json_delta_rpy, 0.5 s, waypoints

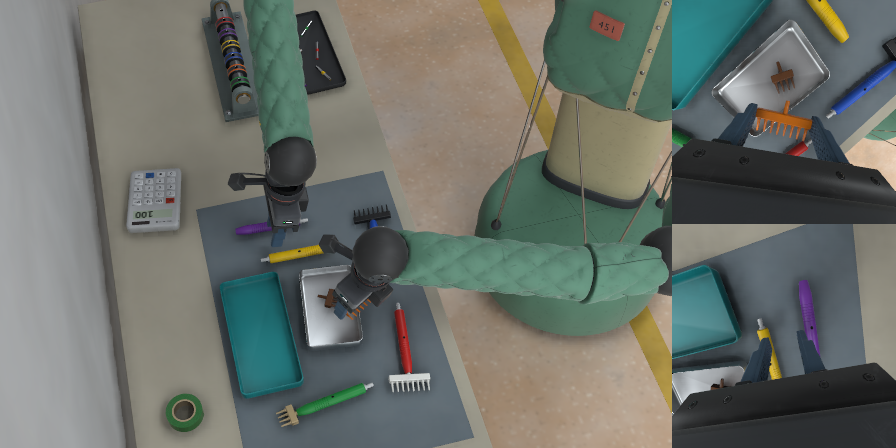R 783 -460 50, 12 -16 -98, -79 -61 0, 36. L 854 -258 65, -8 -24 -97, -95 33 0, 71. Camera 1620 117 1555, -49 -26 -83, -44 90 -2

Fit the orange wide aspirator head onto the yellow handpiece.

{"right": {"position": {"x": 29.3, "y": 15.5, "z": 0.7}, "rotation": {"roll": 21.6, "pitch": 15.4, "yaw": 3.3}}, "left": {"position": {"x": 0.2, "y": 0.2, "z": -0.2}, "grip": 0.56}}
